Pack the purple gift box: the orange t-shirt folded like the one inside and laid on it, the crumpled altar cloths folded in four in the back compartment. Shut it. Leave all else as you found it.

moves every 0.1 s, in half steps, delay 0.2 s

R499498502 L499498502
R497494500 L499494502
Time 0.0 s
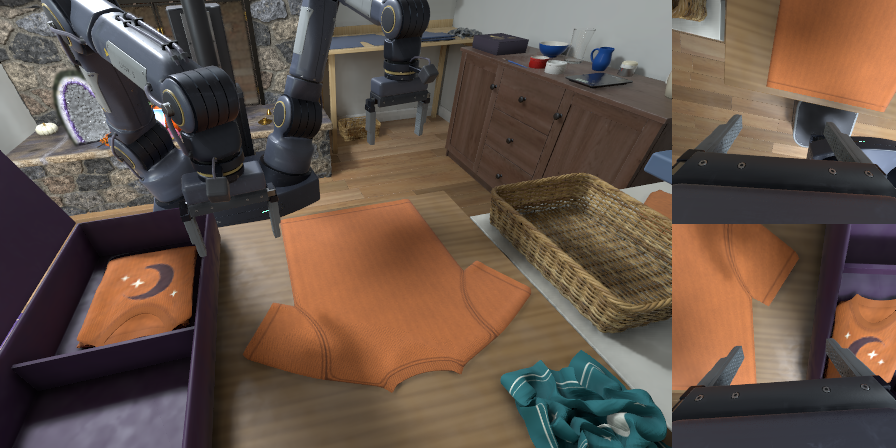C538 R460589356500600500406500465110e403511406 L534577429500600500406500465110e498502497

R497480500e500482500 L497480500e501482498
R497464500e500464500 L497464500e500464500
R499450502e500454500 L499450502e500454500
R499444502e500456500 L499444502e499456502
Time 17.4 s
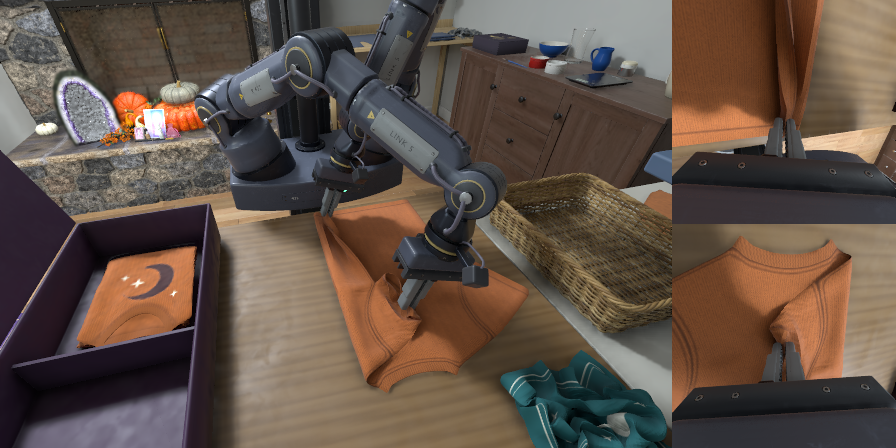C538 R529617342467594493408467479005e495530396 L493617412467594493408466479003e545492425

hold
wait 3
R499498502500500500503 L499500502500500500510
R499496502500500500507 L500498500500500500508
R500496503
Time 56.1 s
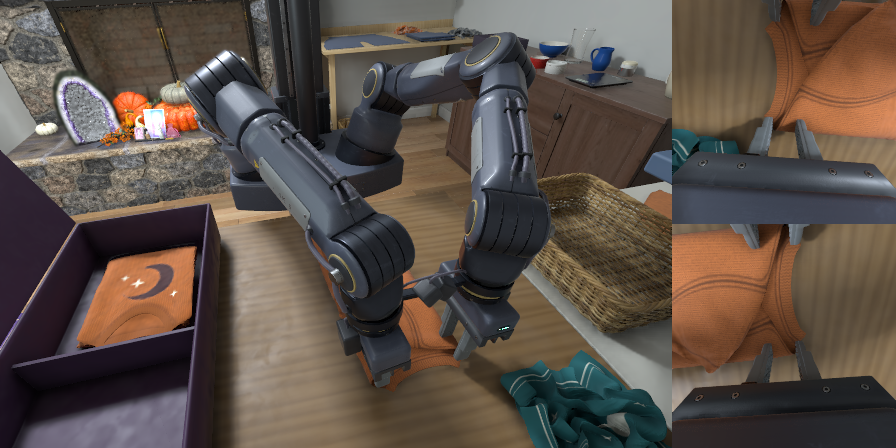C538 R513617314507600502529500404030e463534372 L544617323493600499471499596030e567536397

L500506503
hold
hold
hold
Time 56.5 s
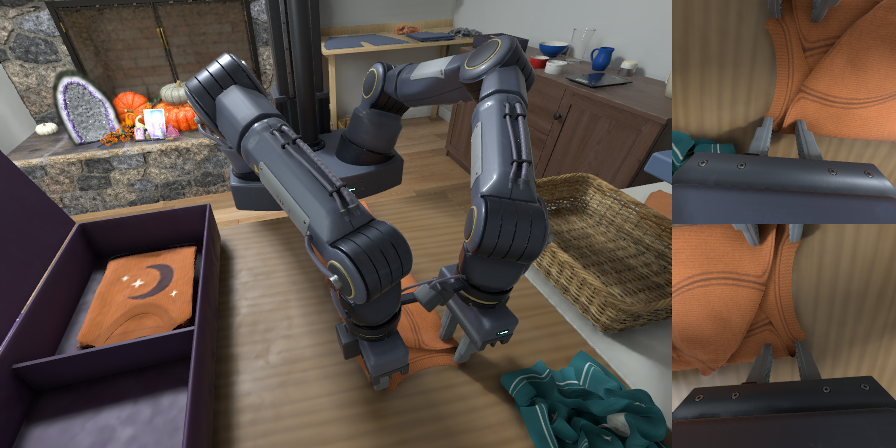C538 R513618314507600502529500404030e463535372 L544618323493600499471499596030e567536397

hold
R500500503
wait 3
R499502502
L499502502
R499502502
R500504503 L499504502
hold
hold
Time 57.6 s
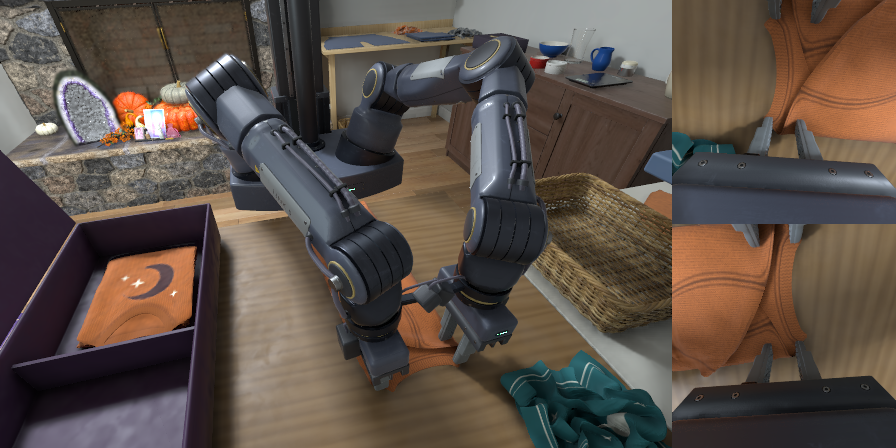C538 R513619314507600502529500404030e463535372 L544619323493600499471499596030e567537397

R499506502500500500495 L499504502498500499495
R499506504 L497504503
R498504509498500499490 L498504506500500500490
R498504509 L498504506
R498506509500500500490 L499504507500500500494
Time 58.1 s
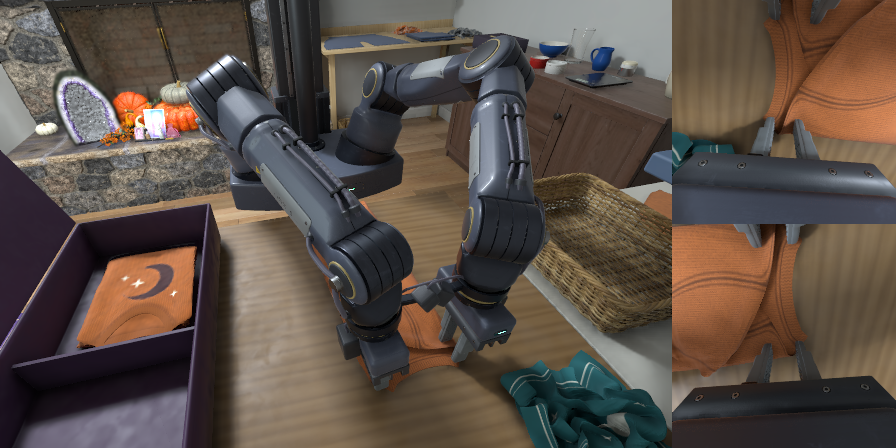C538 R513619315507600502529500404026e463534372 L543619324493600499471499596020e567536397

R497506507 L498504509
R497504507500500500493 L498504509498500499495
R495504509 L498506509
R497504507500500500497 L498506509500500500497
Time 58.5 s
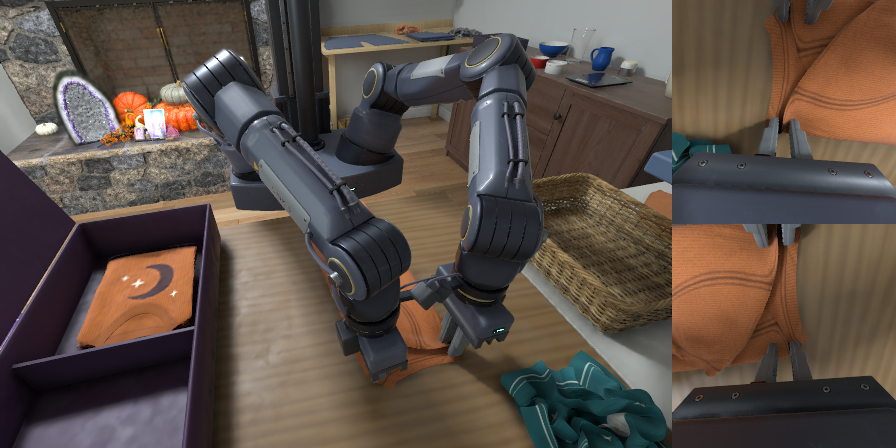C538 R513619316507600502529500404010e462533372 L543619325493600499471499596010e568535398

R497506507 L497504510
R498506509500500500495 L498504509
R497504510 L498506509
R495506509 L498504509500500500495
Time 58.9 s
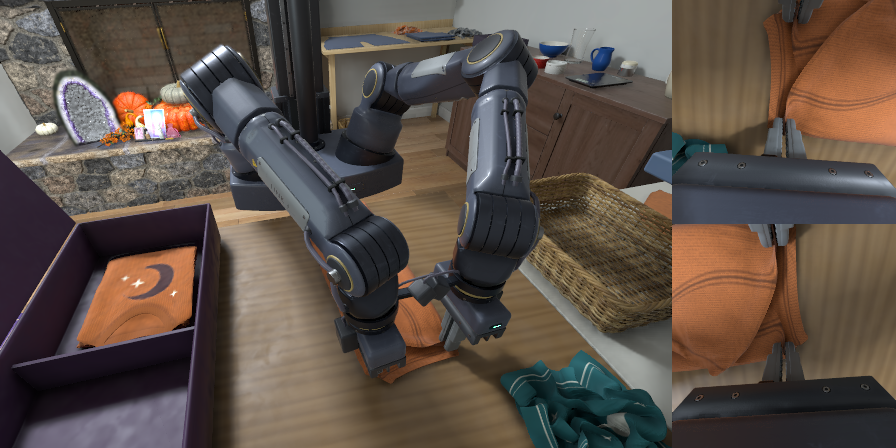C538 R513619317507600502529500404002e462532373 L543619326493600498471500596005e568534398

L498504509
hold
L499506504
R498504506
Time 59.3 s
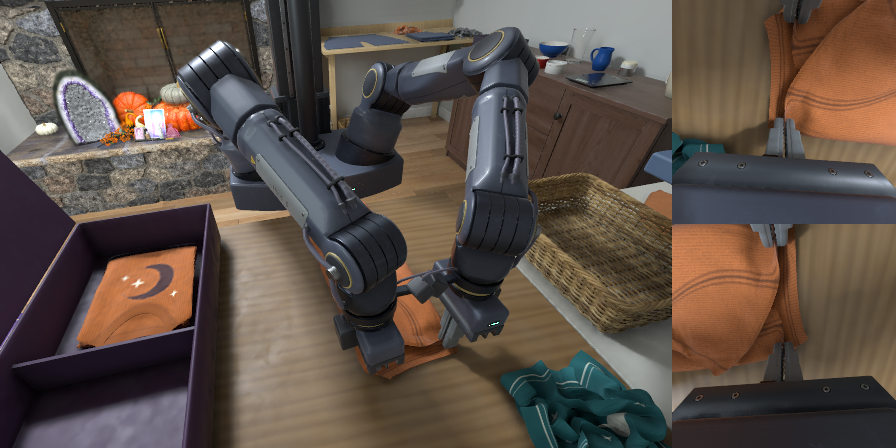C538 R512619318507600502529500404002e461531373 L543619327493600498471500596002e569534399

hold
R497506503
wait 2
R494480513 L496480515
R490456525 L491456527
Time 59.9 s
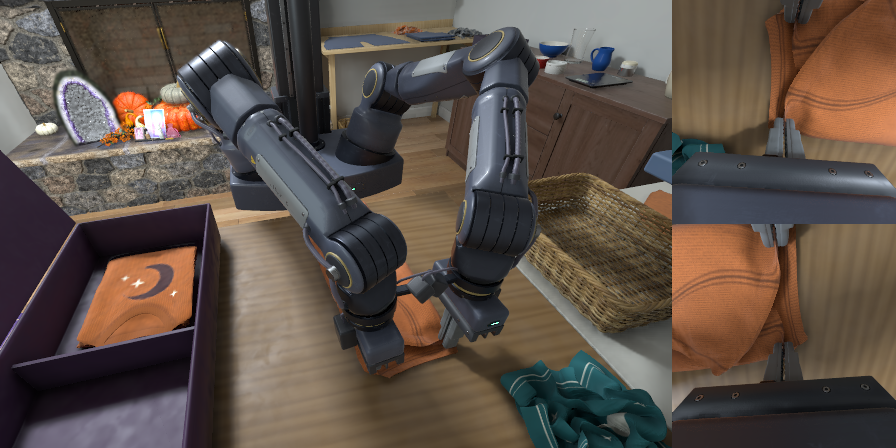C538 R512619318507600502529500404002e461531373 L543619327493600498471500596002e569534399

R490446531 L490446531
R490454531 L490454531
R490460528 L490462528
R490464528 L489464530
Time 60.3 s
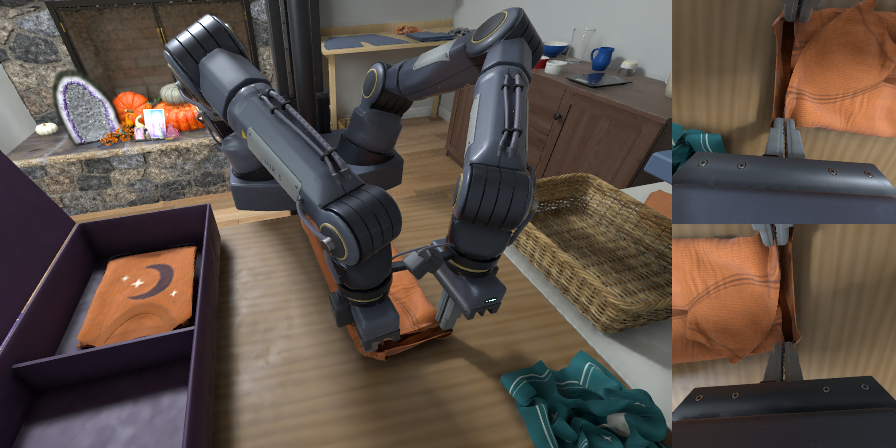C538 R511610323507600502529500404002e458522376 L541610332493600498471500596002e570526403

R490466528 L489466530
R492468529 L490466528
R492468529 L490468528
R490468528 L492470529
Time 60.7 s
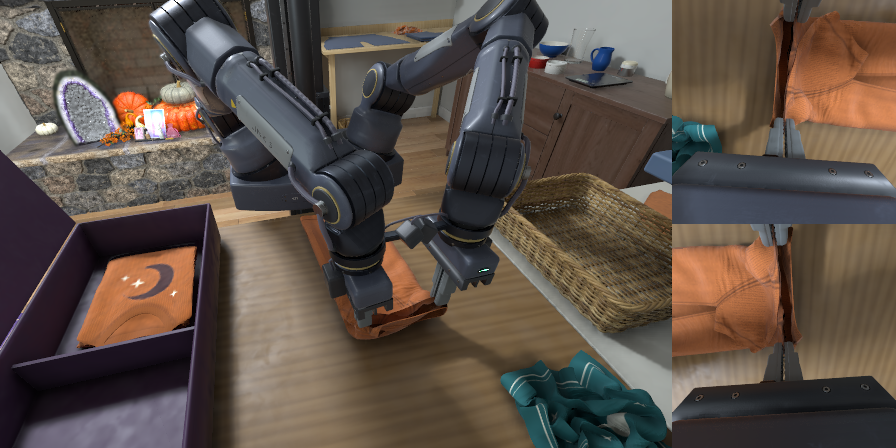C538 R509603329507600502529500404002e454514380 L539603338493600498471500596002e571519408

R489470527 L492472529
R491474527 L491472527
R495484516 L493482518
R498494506
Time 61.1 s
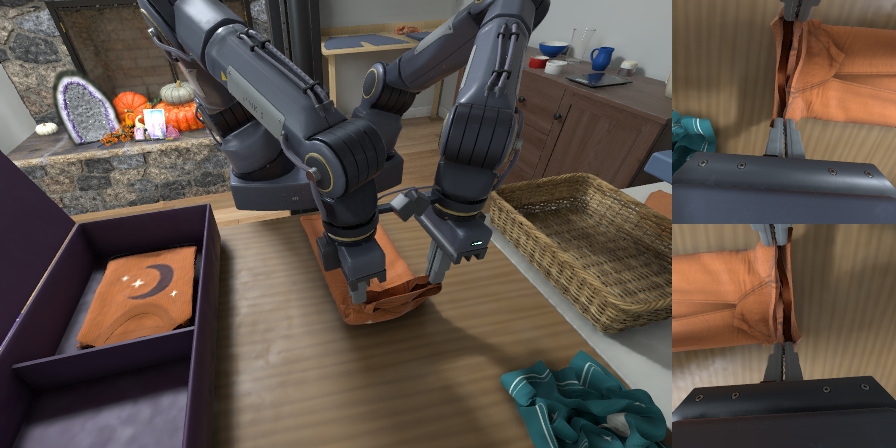C538 R507597334507600502529500404002e451508384 L538597343493600498471500596002e572513412

R499498502
hold
hold
hold
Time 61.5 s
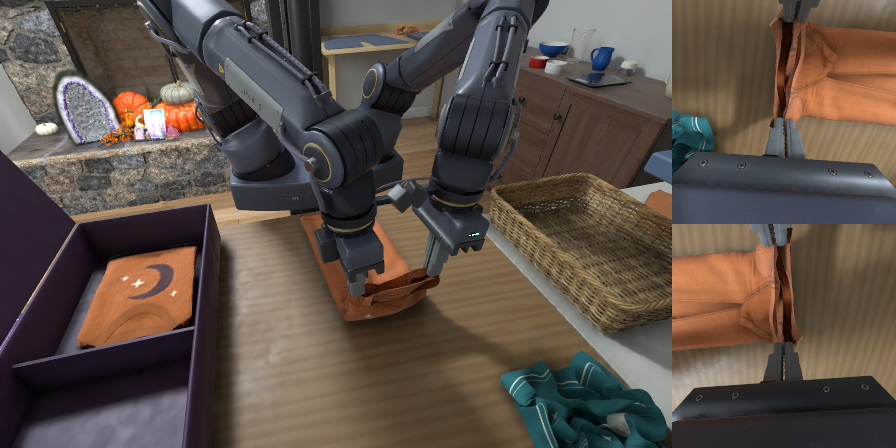C538 R507596335507600502529500404002e451507385 L537596344493600499471499596002e572513413

R493486515 L496486515
R490474528 L492472529
R488466537 L488464537
R488468537 L487468536
R488470537 L488472534
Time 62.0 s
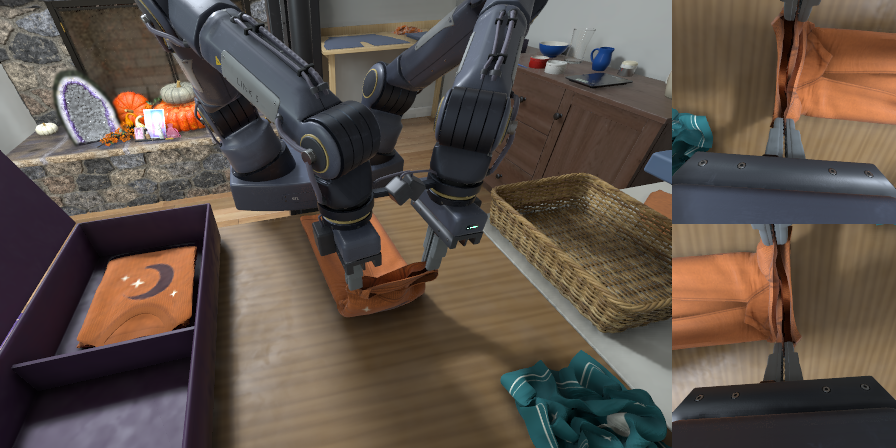C538 R506593338507600502529500404002e448503388 L536593348493600498471500596002e573509417

R488472537 L488472537
R490472535 L488472537
R488474534 L490474535e507484523
R488476534 L490476535
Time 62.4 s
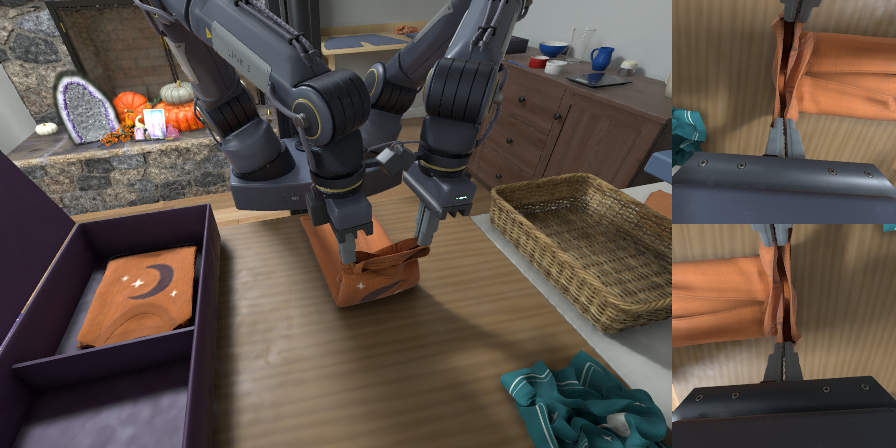C538 R504587346507600502529500404002e444498393 L534587355493600498471500596002e573503423

R488480537 L488480537
R488482537 L487482536
R488484534 L488484534
R488488534 L488488534
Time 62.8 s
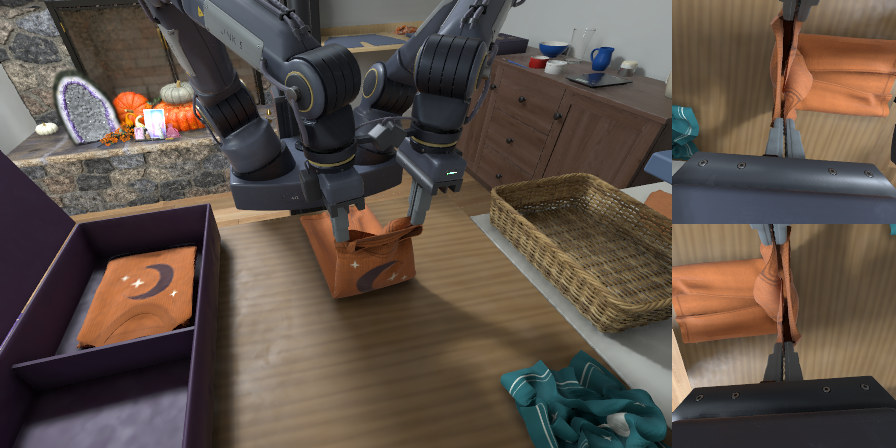C538 R501582353507600502529500404002e441493398 L532582362493600498471500596002e573500428

R490492535 L490490535
R488494534 L490494535
R487498536 L488498537
R488502537 L488504537
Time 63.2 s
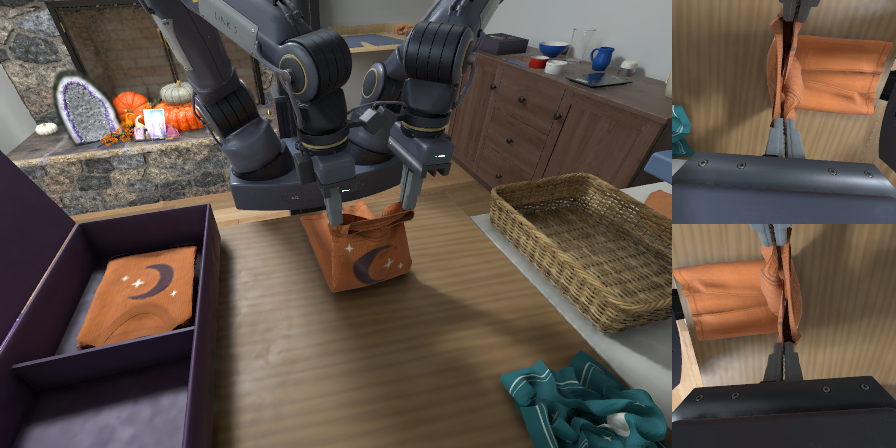C538 R499580360507600502529500404002e437490403 L530580369493600498471500596002e573496434

R488506537 L488506537
R488510534 L488508534
R488512534 L488512534
R490514535 L490516535
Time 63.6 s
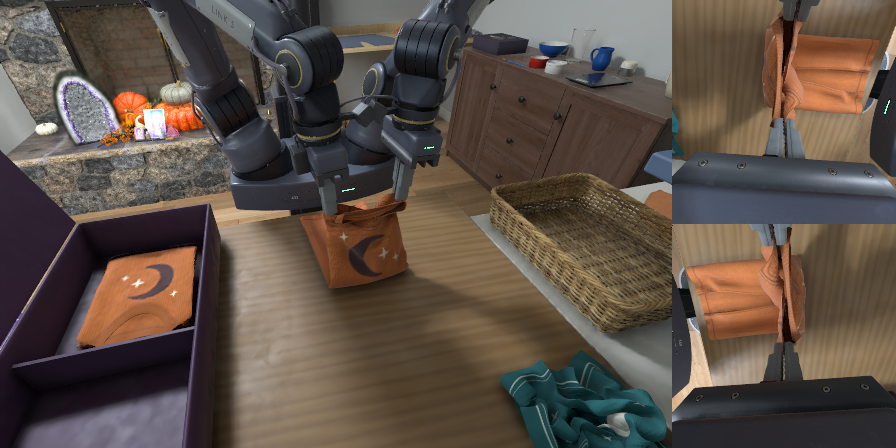C538 R497581367507600502529500404002e435488407 L527581376493600498471500596002e573494438

R490518535 L490518535
R488520534 L490520535
R489520532 L489518532
R492512522 L492512522
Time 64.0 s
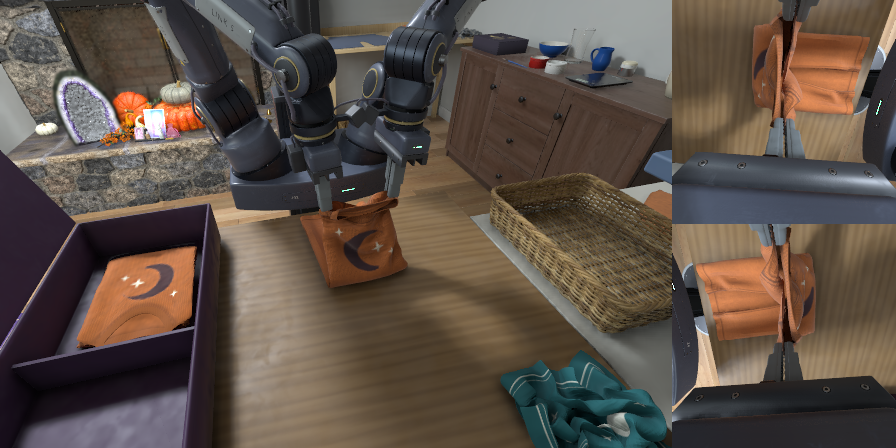C538 R495585374507600502529500404002e433487409 L525585383493600498471500596002e572492440

hold
hold
hold
hold
